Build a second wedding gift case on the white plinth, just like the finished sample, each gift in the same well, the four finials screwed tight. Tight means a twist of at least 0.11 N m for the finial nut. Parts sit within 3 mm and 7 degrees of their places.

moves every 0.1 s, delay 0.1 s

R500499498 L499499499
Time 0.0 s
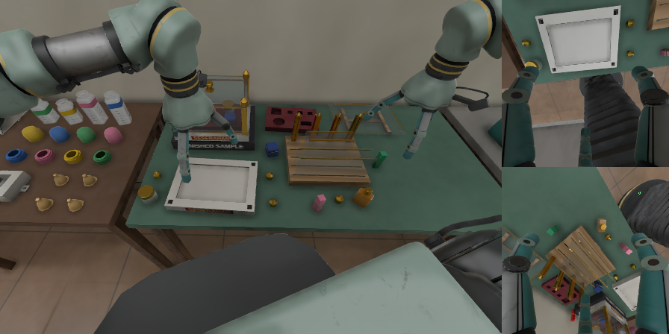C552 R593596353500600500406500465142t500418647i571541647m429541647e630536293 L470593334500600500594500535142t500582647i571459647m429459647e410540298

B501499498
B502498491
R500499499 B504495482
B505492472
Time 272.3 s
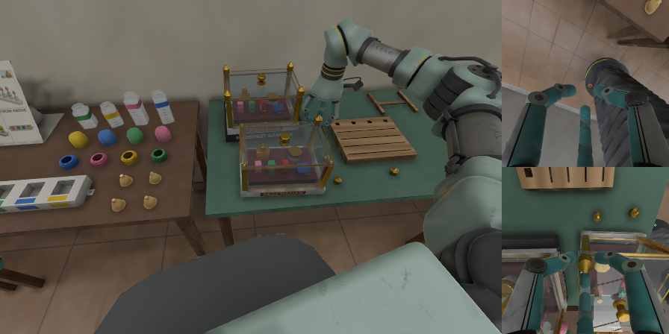C552 R555615390500600500466500406033t500476647i521512646m479512647e594556331 L395590265500600500546500589035t500525646i521487647m478487647e356539207

R501499499500423500500
R500499499500424500500
R500499498500424500500
R500499499500424500500
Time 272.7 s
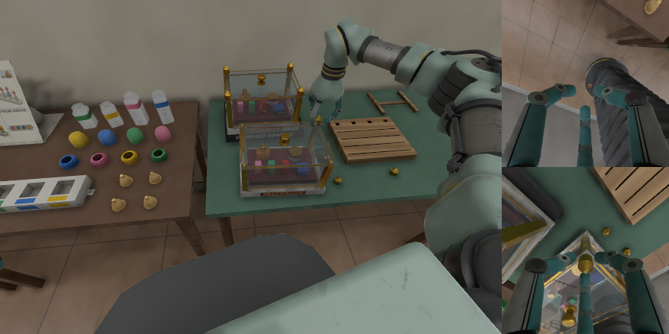C552 R555615390500600500546500411033t500476647i521512646m479512647e594553331 L395590265500600500546500589035t500525646i521487647m478487647e356539207

R500499498500424500500
R500499499500424500500
R500499499499423500500
R500499499499423500500
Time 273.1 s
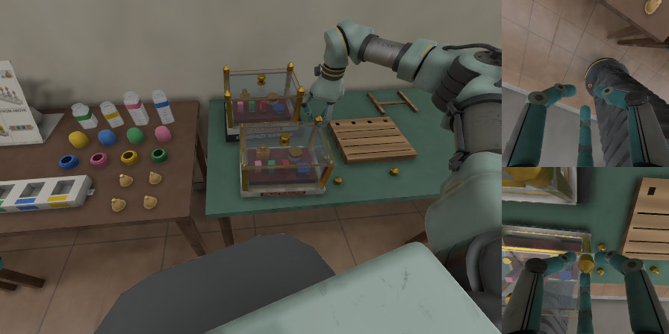C552 R555615390500600500596500473033t500476647i521512646m479512647e594550332 L395590265500600500546500589035t500525646i521487647m478487647e356539207

R501499499500427500500
R501499499500434500500
R501499499500445500500t500506500i496498500m505498500
R500500498500458500500
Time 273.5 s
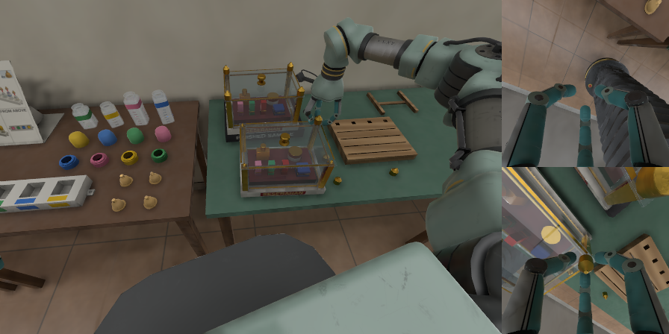C552 R555614390500600500588500547033t500476647i521512646m479512647e594548332 L395590265500600500546500589035t500525646i521487647m478487647e356539207

R500500499500471500500t500506500i496498500m505498500
Rt500505500i496497500m505497500
R500500499500496500500i496497500
R500500499500508500500t500502499i499499499m502499499
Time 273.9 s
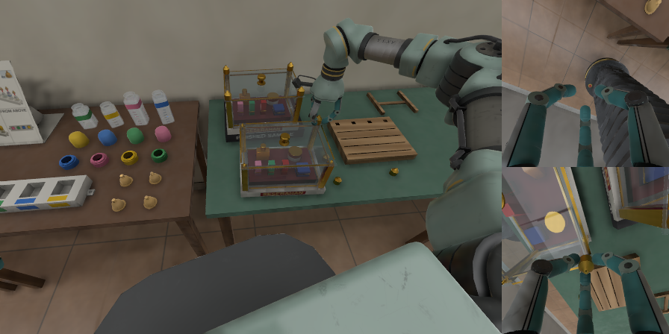C552 R555615390500600500569499572022t500482647i517510647m483510647e594547332 L395590265500600500546500589035t500525646i521487647m478487647e356539207

R500500499500521500500t500506497i494496497m508496496
R500500499500534500500t500510495i489494494m513493493
R500499499500548501500t500513494i485492492m516490491
R501499499500561500500t500510495i487494493m513491493
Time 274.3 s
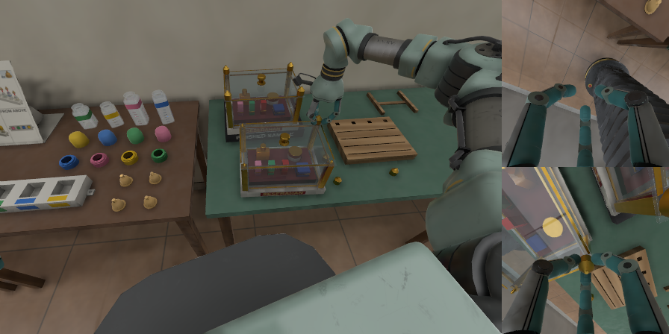C552 R555615390501600500584500555020t500484646i517509646m485510647e594547332 L395590265500600500546500589035t500525646i521487647m478487647e356539207

R501499499500569500500t500508496i489495495m510493494
R501499499500574500500t500509496i488495495m511492494
R500499500501576500500t500510495i486494493m513491492
R500499500501577500500t500511495i485493493m515490492
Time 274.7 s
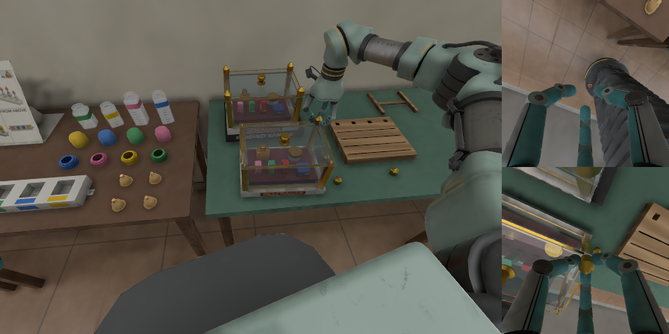C552 R555615390500600500599500485020t500484646i517509646m485509647e594549332 L395590265500600500546500589035t500525646i521487647m478487647e356539207

R501499499500577500500i485493492
R501499499500577500500
R501499499500577500500m514490492
R500499499500577500500e499512500
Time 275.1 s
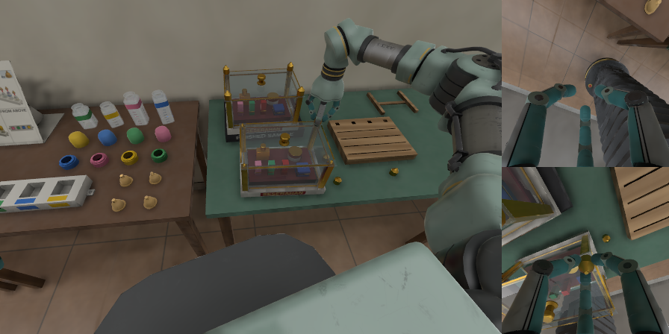C552 R555615390500600500557500417019t500484646i516509646m485509647e594552331 L395590265500600500546500589035t500525646i521487647m478487647e356539207

R500499499500577500500
R500499498500577500500
R500499498500577500500
R500499498500577500500
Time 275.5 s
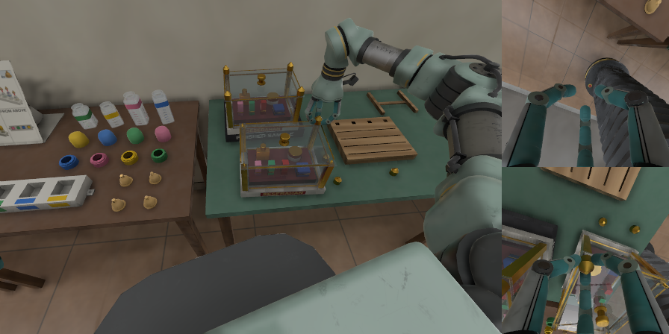C552 R555615390500600500478500403019t500484646i516509646m484509647e594555331 L395590265500600500546500589035t500525646i521487647m478487647e356539207

R501499499500577500500
R500499499500577500500
R500499499500577500500
R500499498500577500500
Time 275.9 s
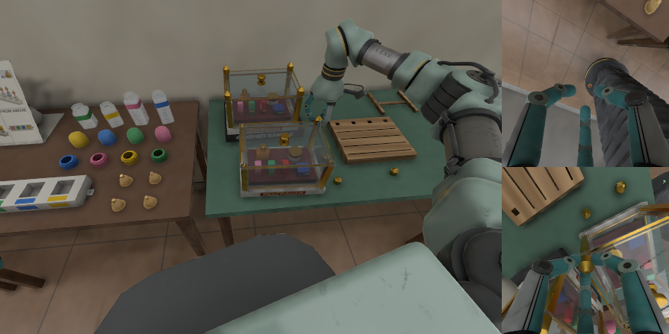C552 R555615390500600500413500450019t500484646i516509646m484509647e594558331 L395590265500600500546500589035t500525646i521487647m478487647e356539207

R500499498500577500500
R500499498500577500500
R500499499500577500500
R500499499500577500500
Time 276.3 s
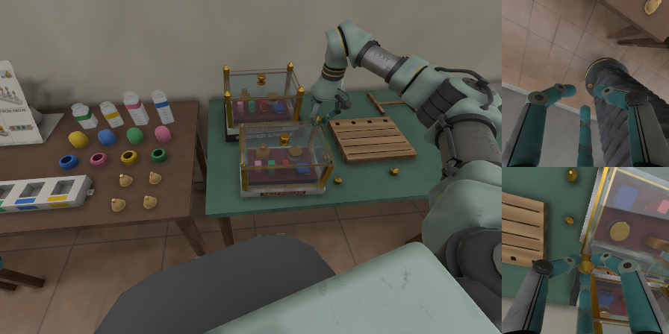C552 R555615390500600500405500530019t500484646i516509646m484509647e594561331 L395590265500600500546500589035t500525646i521487647m478487647e356539207

R500499499500573500500i485494493
R500499499500566500500
R500499499500555500500
R500499499500543500500
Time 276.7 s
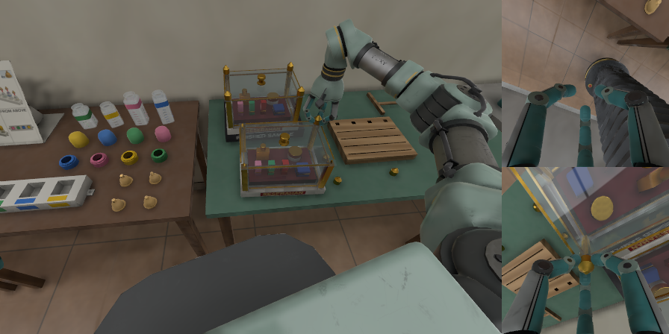C552 R555615390500600500452500588019t500484646i516509646m484509647e593565331 L395590265500600500546500589035t500525646i521487647m478487647e356539207

R500499499500529500500
hold
R500499499500507500500
hold
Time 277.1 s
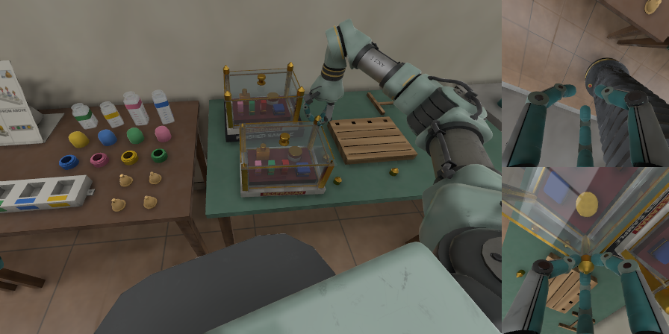C552 R555615390500600500482500598019t500484646i516509646m484509647e592567331 L395590265500600500546500589035t500525646i521487647m478487647e356539207

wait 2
Rt500508496i489496495m512493494
Rt500503499i496498498m504498498
Rt500499500i501500500m499500500
Rt500498500i502501500m498501500
Rt500497500i503502500m497501500
Rt500496500i503502500m497502500
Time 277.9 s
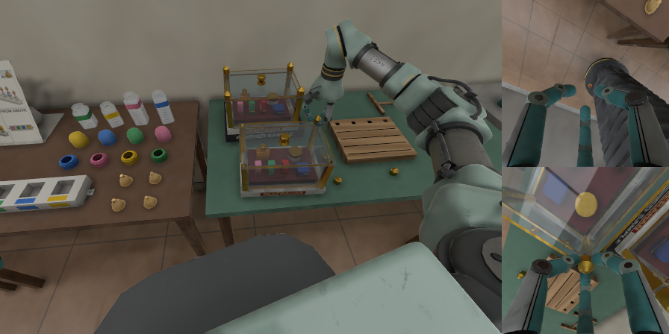C552 R555615390500600500483500599024t500482647i518510646m482510647e592567331 L395590265500600500546500589035t500525646i521487647m478487647e356539207

Rt500494500i504502500m496502500
Ri502501500m498502500
hold
hold
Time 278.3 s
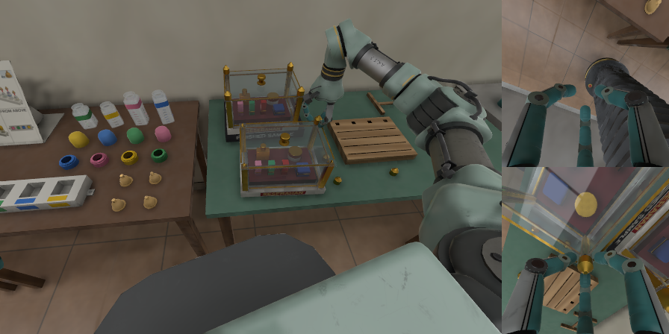C552 R555615390500600500483500599033t500475647i521512646m479512647e592567331 L395590265500600500546500589035t500525646i521487647m478487647e356539207

R501499499500499500500
R501498499500493500500
R501498499500485500500
R500498499501472500500
R500499499500459500500
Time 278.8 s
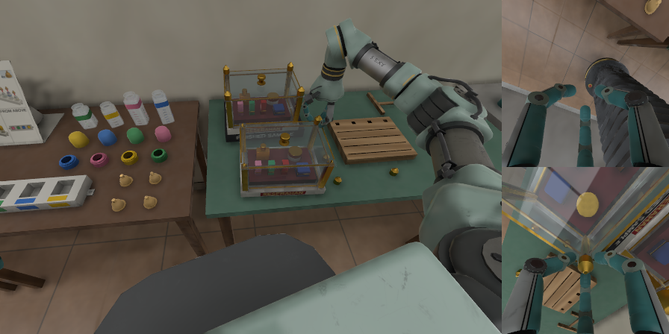C552 R555615390500600500477500597033t500475647i521512646m479512647e592566331 L395590265500600500546500589035t500525646i521487647m478487647e356539207

R500499499500445500500
R501499499500435500500
R501499499500428500500
R501499499500425500500
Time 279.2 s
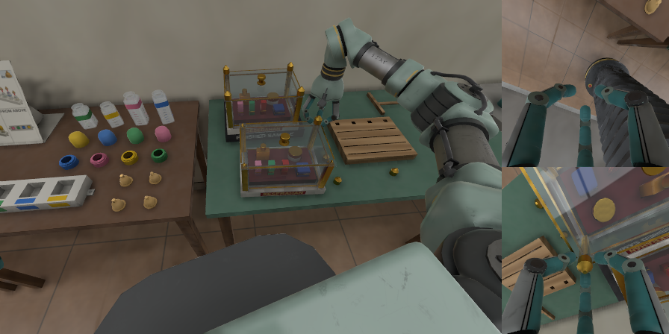C552 R555615390501600500432500574033t500475647i521512646m479512647e593564331 L395590265500600500546500589035t500525646i521487647m478487647e356539207

R501499499500424500500
R500499500500423500500
R500499499500423500500
R500499499500423500500
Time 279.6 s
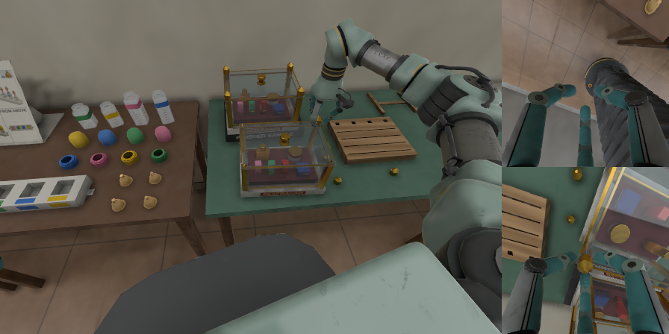C552 R555615390501600500400501502033t500475647i521512646m479512647e594560331 L395590265500600500546500589035t500525646i521487647m478487647e356539207

R500499499500423500500
R500499499500423500500
R500499500500423500500
R500499499499423500500
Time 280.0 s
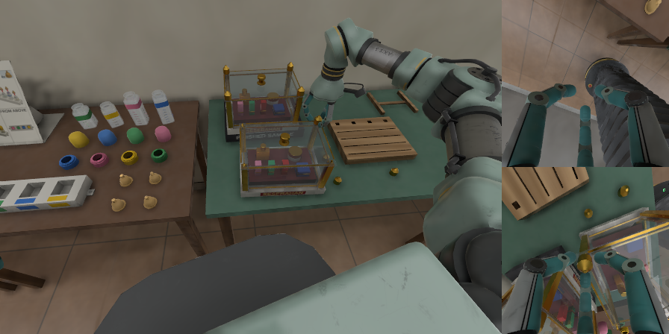C552 R555615390500600501431501428033t500475647i521512646m479512647e594556331 L395590265500600500546500589035t500525646i521487647m478487647e356539207

R500499499500423500500
R500499499500423500500
R501499499500423500500
R501499499500423500500
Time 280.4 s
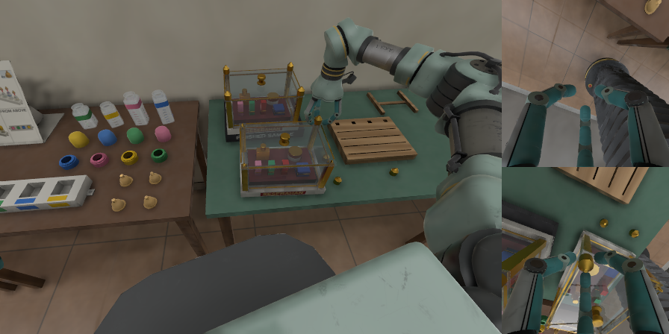C552 R555615390500600500507500400033t500475647i521512646m479512647e594553331 L395590265500600500546500589035t500525646i521487647m478487647e356539207

R500499499500423500500
R500500499500423500500
R500499499500423500500
R500499499500423500500
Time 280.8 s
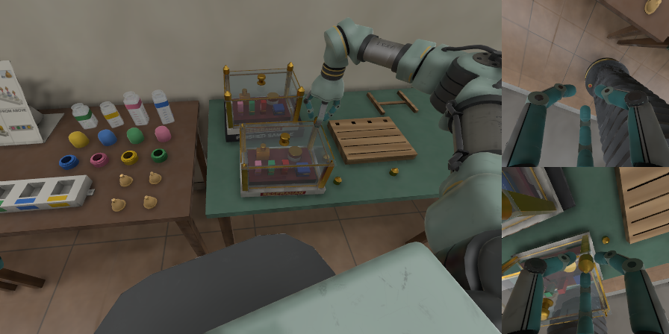C552 R555615390500600500578500437033t500475647i521512646m479512647e594551332 L395590265500600500546500589035t500525646i521487647m478487647e356539207

R500499499500423500500
R500499499500424500500
R500499499500429500500
R500499499500438500500t500504500i497498501m504497500
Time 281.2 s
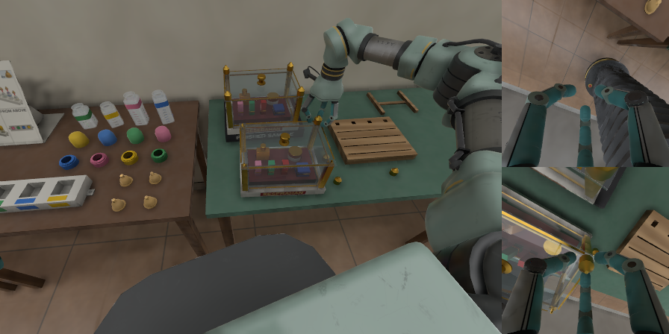C552 R555615390500600500599500514033t500475647i521512646m479512647e594548332 L395590265500600500546500589035t500525646i521487647m478487647e356539207

R501500499500451500500t500505500m505497500
R501500499500464500500t500505500i496498500
R501500499500478500500t500505500i495497500m505497500
R500500499t500501500i498499499m502499499
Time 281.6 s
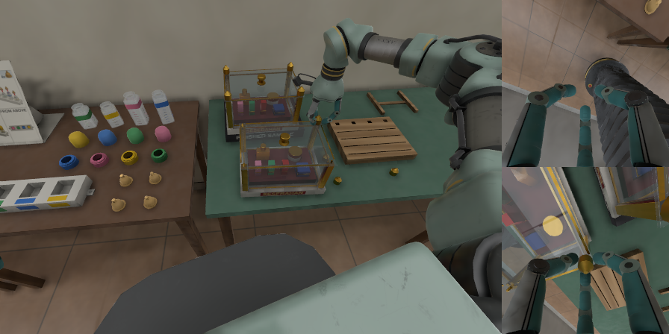C552 R555615390500600500574499567025t500480647i518510647m483510647e594547332 L395590265500600500546500589035t500525646i521487647m478487647e356539207

R500499499500502500500t500503498i495497497m506497497
R500500499500514500500t500507496i490494494m510495494
R500499499500528500500t500510495i487492493m514493493
R500499499500541500500
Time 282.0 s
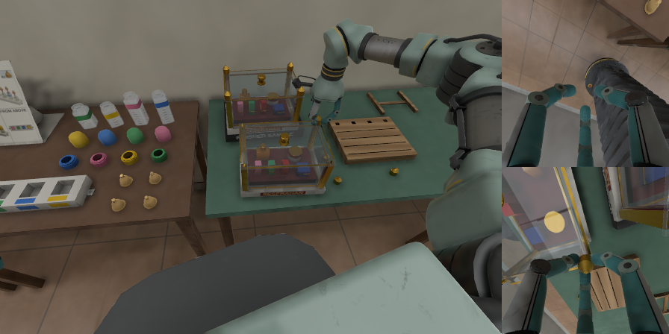C552 R555615390500600500571500570021t500482646i516509646m484509646e594547332 L395590265500600500546500589035t500525646i521487647m478487647e356539207

R500499499500555500500t500506498i490495496m509494496
R500499499500565500500i490496496
R500499499500572500500
R500499499500575500500t500507496i488495494m511493494e501511500
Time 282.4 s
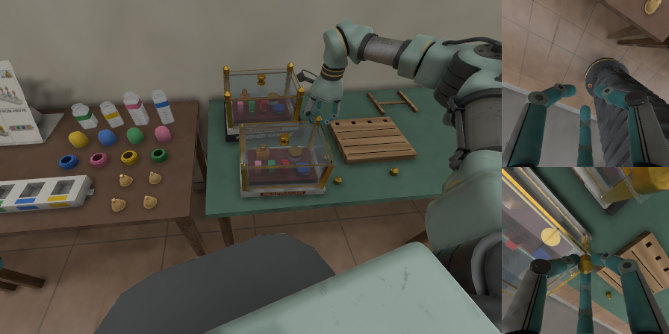C552 R555615390500600500596500527020t500482646i516509646m485509646e594548332 L395590265500600500546500589035t500525646i521487647m478487647e356539207

R500499499500577500500t500509496i487494494m513492493
R500499499501577500500t500510495i486493493m514492492
R501499499501577500500
R501499499501577500500
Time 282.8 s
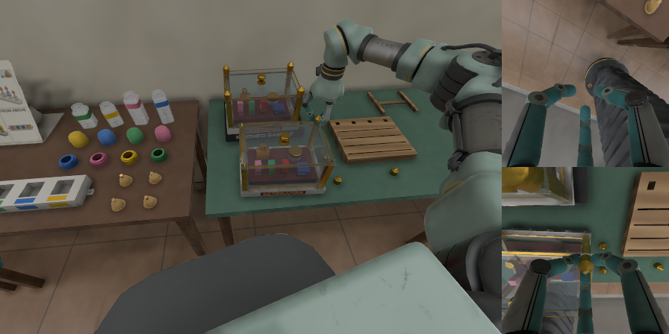C552 R554616393500600500586500449020t500482646i516509646m485509646e593552336 L394591268500600500546500589035t500525646i521487647m478487647e356540209

R501499499500577500500
R501499499500577500500
R500499499500577500500
R500499499500577500500
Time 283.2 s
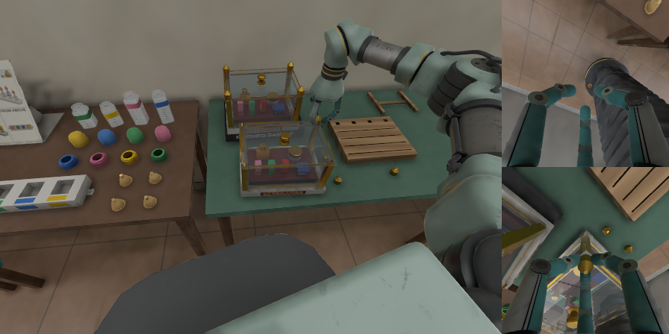C552 R554616393500600500521500402019t500483645i516509646m485509646e593554335 L394591268500600500546500589035t500525646i521487647m478487647e356540209

R500499499500577500500
R500499499500577500500
R501499499500577500500
R500499499500577500500
